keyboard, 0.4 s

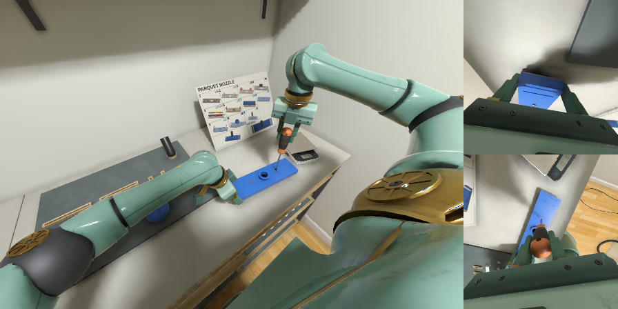R 177 312 405, 1 100 2, 91 0 -42, 31. L 7 493 312, 39 90 20, -47 0 88, 79. Base. Head -37 44. Camera 521, 0 70 72, 100 0 0

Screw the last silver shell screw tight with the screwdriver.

R> d1 s1 i1 e48 x9 L> x10
